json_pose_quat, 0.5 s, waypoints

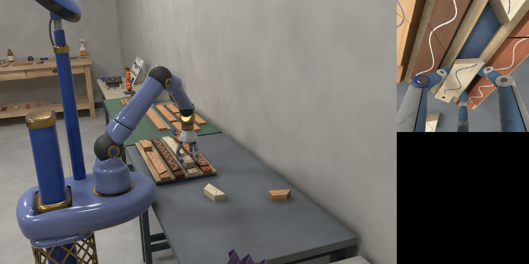R 458 272 70, 0 -1 -100, 100 0 0, 60, tips 0 -37 151, 34 20 151, -32 19 151. Base. Camera -59 -1449 807, 30 90 -32, 95 -33 -3
{"arm": {"position": [0.458, 0.272, 0.070], "rotation": [0.002, 0.707, 0.707, -0.005], "gripper": 0.060, "thumb": [0.000, -0.037, 0.151], "index": [0.034, 0.020, 0.151], "middle": [-0.032, 0.019, 0.151]}, "base": [0.000, 0.000, 0.000]}

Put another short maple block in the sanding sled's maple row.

{"arm": {"position": [0.459, 0.259, 0.055], "rotation": [0.003, 0.707, 0.707, 0.001], "gripper": 0.045, "thumb": [0.000, -0.032, 0.151], "index": [0.032, 0.016, 0.150], "middle": [-0.030, 0.016, 0.150]}}
